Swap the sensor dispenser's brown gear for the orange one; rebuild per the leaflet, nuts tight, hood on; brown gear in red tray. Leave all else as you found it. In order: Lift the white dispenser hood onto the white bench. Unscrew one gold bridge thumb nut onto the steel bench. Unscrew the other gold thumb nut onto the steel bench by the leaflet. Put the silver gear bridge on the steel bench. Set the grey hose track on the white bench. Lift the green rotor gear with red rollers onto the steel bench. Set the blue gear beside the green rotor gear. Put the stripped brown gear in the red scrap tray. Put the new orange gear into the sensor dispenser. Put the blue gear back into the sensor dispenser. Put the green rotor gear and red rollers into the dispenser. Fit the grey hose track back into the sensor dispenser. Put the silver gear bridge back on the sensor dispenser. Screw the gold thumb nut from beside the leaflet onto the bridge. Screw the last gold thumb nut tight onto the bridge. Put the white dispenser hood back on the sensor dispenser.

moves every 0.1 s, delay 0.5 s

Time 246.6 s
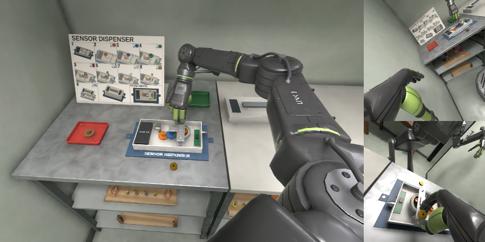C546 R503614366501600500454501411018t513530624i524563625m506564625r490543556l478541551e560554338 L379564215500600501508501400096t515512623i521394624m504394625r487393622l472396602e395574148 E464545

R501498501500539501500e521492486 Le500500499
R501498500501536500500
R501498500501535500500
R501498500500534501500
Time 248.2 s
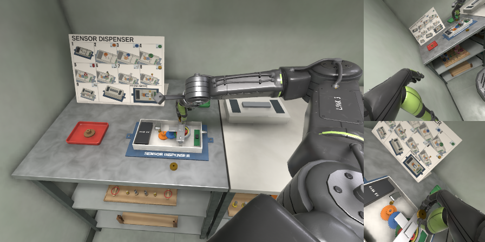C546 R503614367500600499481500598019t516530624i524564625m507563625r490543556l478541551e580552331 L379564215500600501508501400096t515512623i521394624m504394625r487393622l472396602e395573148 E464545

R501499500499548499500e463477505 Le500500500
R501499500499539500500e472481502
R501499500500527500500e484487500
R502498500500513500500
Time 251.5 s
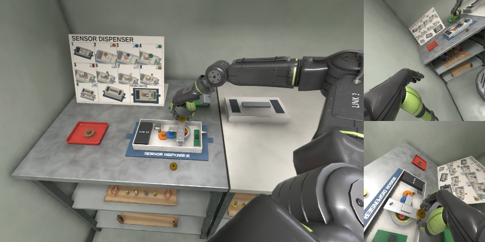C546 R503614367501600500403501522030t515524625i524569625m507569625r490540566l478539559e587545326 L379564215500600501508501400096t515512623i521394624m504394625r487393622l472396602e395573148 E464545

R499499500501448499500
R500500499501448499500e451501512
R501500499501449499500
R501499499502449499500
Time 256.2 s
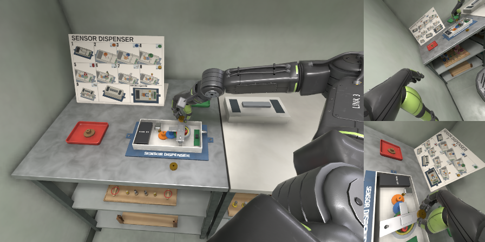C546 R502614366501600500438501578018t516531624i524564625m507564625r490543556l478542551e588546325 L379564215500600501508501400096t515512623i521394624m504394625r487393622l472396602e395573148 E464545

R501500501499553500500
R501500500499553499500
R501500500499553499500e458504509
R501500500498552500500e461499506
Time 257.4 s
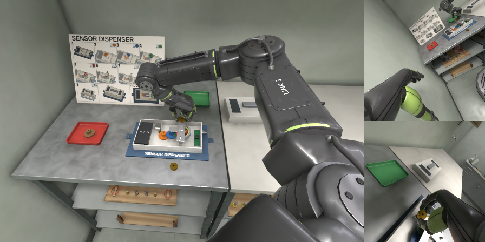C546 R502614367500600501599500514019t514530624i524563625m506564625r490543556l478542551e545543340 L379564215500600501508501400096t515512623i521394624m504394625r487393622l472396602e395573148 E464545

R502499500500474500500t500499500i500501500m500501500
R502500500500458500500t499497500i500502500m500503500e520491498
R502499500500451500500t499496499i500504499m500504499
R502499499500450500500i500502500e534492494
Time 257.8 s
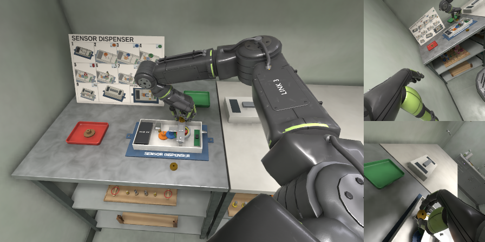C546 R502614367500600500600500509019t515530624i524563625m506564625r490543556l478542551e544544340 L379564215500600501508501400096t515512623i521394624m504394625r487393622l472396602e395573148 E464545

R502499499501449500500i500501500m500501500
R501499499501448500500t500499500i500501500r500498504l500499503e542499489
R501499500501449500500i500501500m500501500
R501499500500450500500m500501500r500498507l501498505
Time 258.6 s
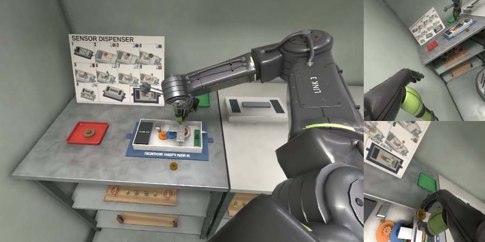C546 R502614367501600499534500594028t515525624i524567625m506568625r490542557l478542552e565539337 L379564215500600501508501400096t515512623i521394624m504394625r487393622l472396602e395573148 E464545

R501499502500464501500l500500501
R501499502500467500500r500500501l500500501
R501499502501468500500r500500501
R500499502501469500500l501499501
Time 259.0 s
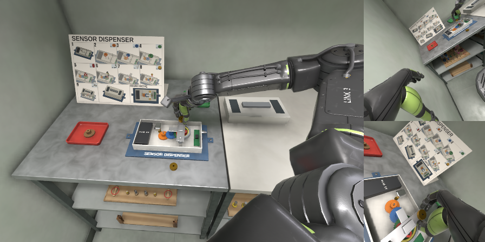C546 R502614366501600500452501588029t515525624i524568625m506569625r490541563l478540557e583543329 L379564215500600501508501400096t515512623i521394624m504394625r487393622l472396602e395573148 E464545

R501500501501468500500l501499501
R501500501500466500500
R500499500500465500500
R499499500501459500500
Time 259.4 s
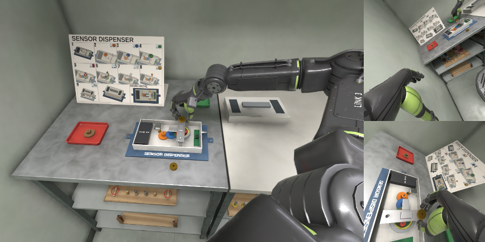C546 R502614366501600499414501551029t515525624i524569625m506569625r490540565l478540558e589544325 L379564215500600501508501400096t515512623i521394624m504394625r487393622l472396602e395573148 E464545

R499500500501452500500
R499500499500449500500e460503519
R500500499500449499500
R500500500501448499500
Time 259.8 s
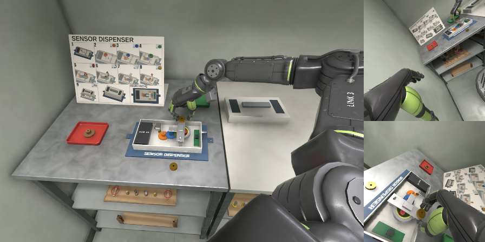C546 R503614367501600500400501504029t515525624i524569625m506569625r490540566l479539559e586546327 L379564215500600501508501400096t515512623i521394624m504394625r487393622l472396602e395573148 E464545

R500500499501448499500e450501513
R501500499501449499500
R501499500501449499500
R501500500501448499500e462497502
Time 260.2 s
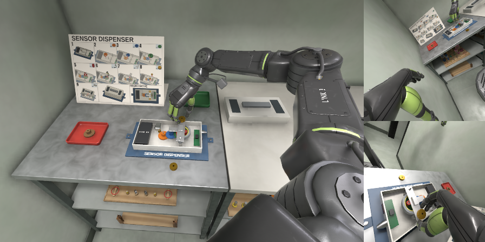C546 R502614367500600500416500446029t515525624i524569625m506569625r490540566l479539559e573548334 L379564215500600501508501400096t515512623i521394624m504394625r487393622l472396602e395573148 E464545

R501500500502450498500
R502499500502459498500m500501501
R502500500501471499500
R502500501501484499500
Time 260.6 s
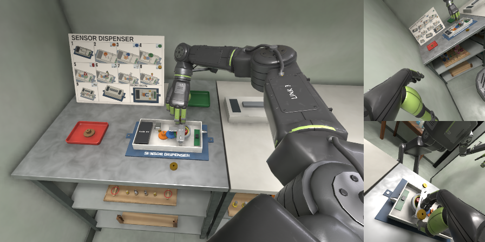C546 R502613366499600500477500403029t515525624i524569625m506569625r490540566l479539559e553548340 L379564215500600500508500400096t515512623i521394624m504394625r487393622l472396602e395573148 E464545

Re497496499
R502499500
hold
Rt500504501i500497501m500495500
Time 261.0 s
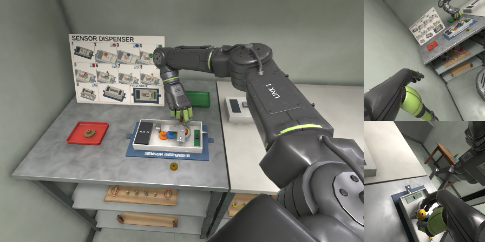C546 R502614366499600499546500411029t515525624i524569625m506568625r490540566l479539559e541548341 L379564215500600501508500400096t515512623i521394624m504394625r487393622l472396602e395573148 E464545

Rt500504501
Rt500505500i500495500m500494500
Rt500507500i500494500m500497500
Rt500502499i500494499m500499499
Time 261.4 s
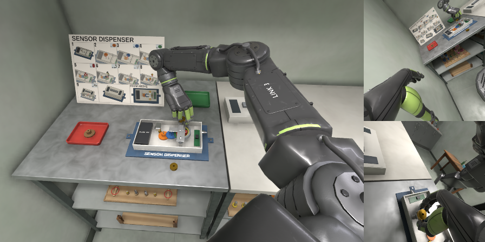C546 R502614367500600500558500419029t515525624i524569625m506569625r490540566l479539559e539547341 L379564215500600501508501400096t515512623i521394624m504394625r487393622l472396602e395573148 E464545

Rt501503499i499499500m500497499
Rt501508498i499498499m500495498r500500499
Rt501512497i499496499m500493498r500500497l500500498
R501499500500504501500t501514496i499494498m500493497
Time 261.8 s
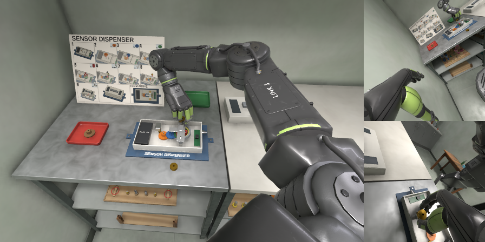C546 R503614367500600500558500418022t515528625i524565626m506565626r490540566l479539559e539547341 L379564215500600501508501400096t515512623i521394624m504394625r487393622l472396602e395573148 E464545

R501499500500522501500r500500497l501500497
R501499500500541500500m499492497r500500497
R501499500500549500500l501501497e524503500 Le500500499
R501499500500551501500r499500497
R500498500500552501500e541500495
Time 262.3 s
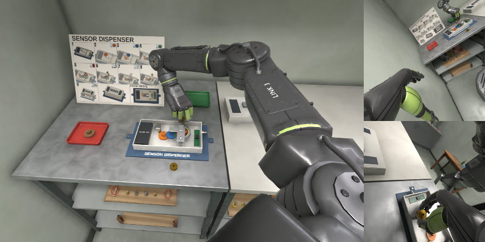C546 R503614367500600500557500418019t515529625i524563626m507564626r490540564l479539558e539547341 L379564215500600501508501400096t515512623i521394624m504394625r487393622l472396602e395573148 E464545

R500498500499552502500r500501497l500500498
R500498501500552502500e549497488
R501498501500552501500r500501498l500500498
R501497501500552501500
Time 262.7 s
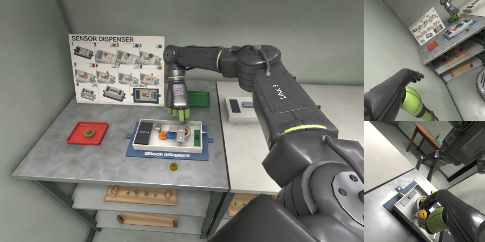C546 R503614367501600501502501400019t515530624i524563625m506565626r491540561l479540555e545548341 L379564215500600501508501400096t515512623i521394624m504394625r487393622l472396602e395573148 E464545

R501497501500551502500e543495480
R500497501501546502500i499493498r500501499l500501499
R500497501501542501500
R501497502501539501500
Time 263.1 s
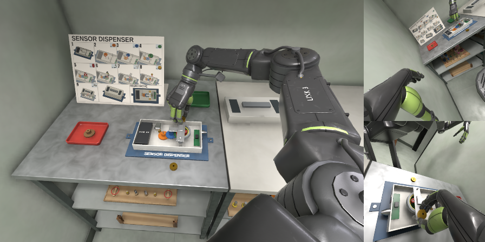C546 R502614366501600500431501428019t515531624i524564626m506564626r490541558l479540553e564549337 L379564215500600501508501400096t515512623i521394624m504394625r487393622l472396602e395573148 E464545

R501497501500535501500
R500497501500532501500t499511497r499501499l500501500
R500498500500532500500
R500498500500533500500
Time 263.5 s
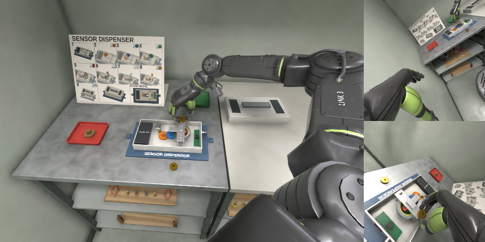C546 R502615366501600500400501492018t516531624i524564626m506564626r490542557l478541551e582547330 L379564215500600501508501400096t515512623i521394624m504394625r487393622l472396602e395573148 E464545

R500498500500533500500
R500498500500534500500
R500498500500539500500
R501498501500543501500
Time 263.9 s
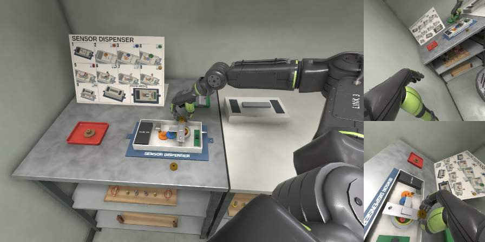C546 R502615366501600499410501543019t516530624i525564626m506564626r490543556l478542551e589546325 L379564215500600501508501400096t515512623i521394624m504394625r487393622l472396602e395573148 E464545

R500499501500547501500
R500499500499550500500
R501499500499552500500e455496520
R501499500499553499500
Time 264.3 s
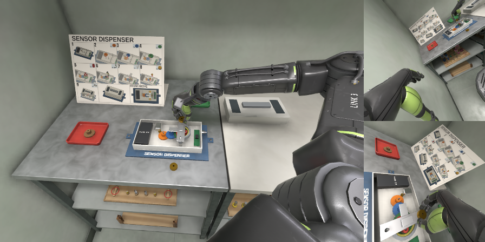C546 R502615366501600499443501582018t515530624i525563625m506564626r490543556l478542551e588546326 L379564215500600501508501400096t515512623i521394624m504394625r487393622l472396602e395573148 E464545

R501499500499552499500t499513497m500494498
R501499500499552500500e459502510
R502499500499552500500
R502500499499551499500e464501505
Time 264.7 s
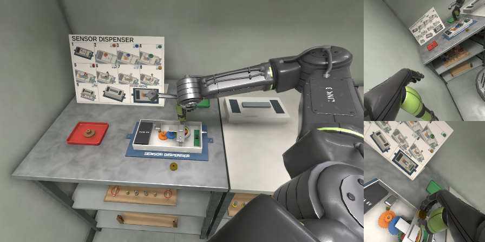C546 R502614366499600499511501599019t515530625i524563625m506564626r490543556l478542551e576546333 L379564215500600501508501400096t515512623i521394624m504394625r487393622l472396602e395573148 E464545

R501500499499543499500t502514496e472492502
R501499499500531500500e480486500
R502499499500517500500
R502499499500506500500
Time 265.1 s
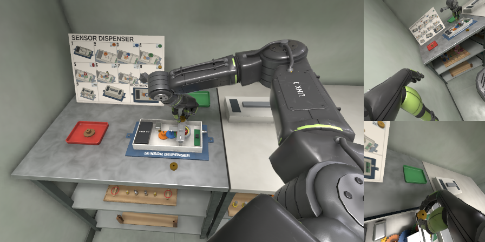C546 R502613367499600500578501563019t513529625i524562625m506564626r490543556l478542551e557545339 L379563215500600501508500400096t515512623i521394624m504394625r487393622l472396602e395572148 E464545

hold
hold
R501499499500497500500t501508498i499497499m500496499
R501499499500491500500t500501500i500499500m500499500
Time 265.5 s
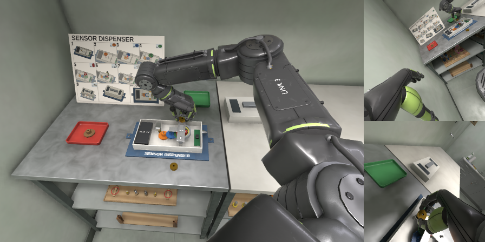C546 R502614366500600500599500511018t514530625i524563625m506564626r490543556l478542551e545543340 L379564215500600500508500400096t515512623i521394624m504394625r487393622l472396602e395573148 E464545

R502499500500474501500t500498500i500502500m500502500e512493499
R502499500500457501500t499496500i500503500m500504500
R501499499501450500500t499495500i500506500m500506500r500499501l500499501
R501499499501449500500t500496499i500504500r500499502l500500503e533491494
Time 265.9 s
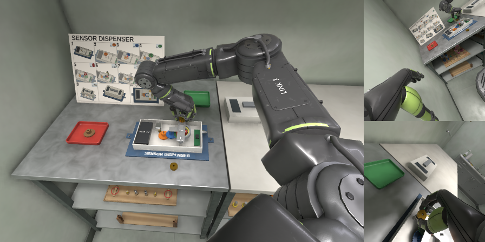C546 R502614366500600500600500509019t514530625i524563625m506564626r490543556l478542551e544543340 L379564215500600501508501400096t515512623i521394624m504394625r487393622l472396602e395573148 E464545

R501499500501449500500t501498499i499502500m500501499r500498506l500499504
R501499500501449500500t501500500r500499504l501497504
R501499500501449500500l501498504
R501499500500449500500t500501500r500498503l501499504
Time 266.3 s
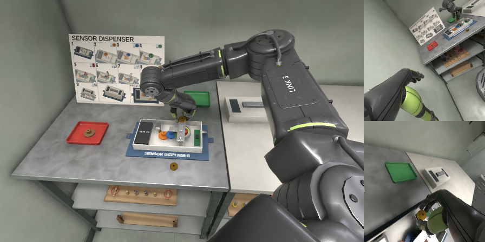C546 R503614367500600499586501552025t514526625i525566625m506567626r490543556l478542551e549540340 L379564215500600501508501400096t515512623i521394624m504394625r487393622l472396602e395573148 E464545

R502499500500450500500r500498503l501500502
R502499500501451501500r500499503l501500502
R501498500501456501500
R501498501501461501500l500500501
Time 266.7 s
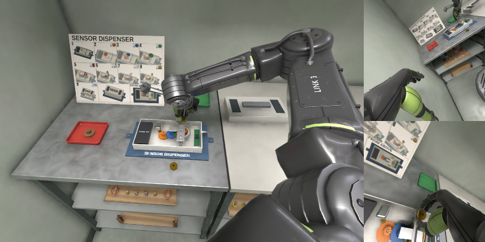C546 R502614367500600500525500597029t515524624i524569625m506569625r490541561l478539556e565539336 L379564215500600501508501400096t515512623i521394624m504394625r487393622l472396602e395573148 E464545

R501499502500464501500r500501501
R501499502500467500500r500501501
R501499502501469500500
R501499502501469500500
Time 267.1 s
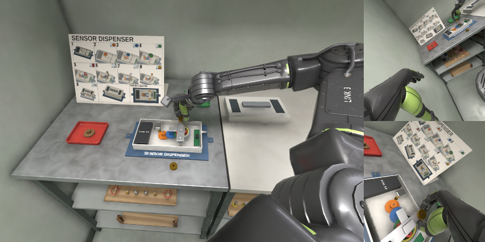C546 R502614366501600500452501588029t515525624i524569625m506569625r490539564l479539559e583542329 L379564215500600501508501400096t515512623i521394624m504394625r487393622l472396602e395573148 E464545

R501500501500468500500e494506505
R500500501500467500500
R500500500501465500500
R499499500501459500500
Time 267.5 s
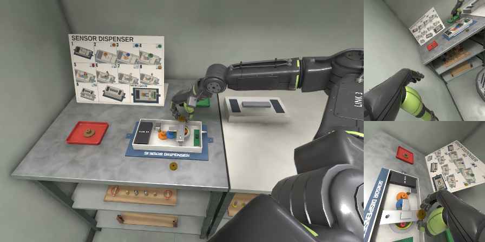C546 R502614366501600500414501552029t515525624i524569625m506569625r490540565l478539560e589544325 L379564215500600501508501400096t515512623i521394624m504394625r487393622l472396602e395573148 E464545

R499500499500453500500
R499500499500449500500
R500500500501448500500e455503519
R500500500501449499500
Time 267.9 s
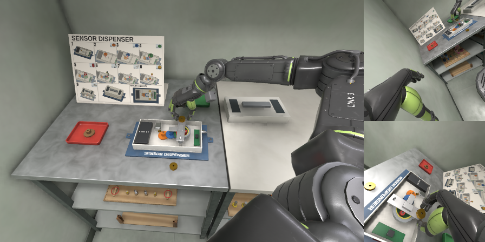C546 R503614367501600500401501512029t515525624i524569625m506569625r490540566l478539560e586546327 L379564215500600501508501400096t515512623i521394624m504394625r487393622l472396602e395573148 E464545

R500500499501449499500e451500513
R500500499501449499500
R501499500501449499500
R502500500501448498500e460498503
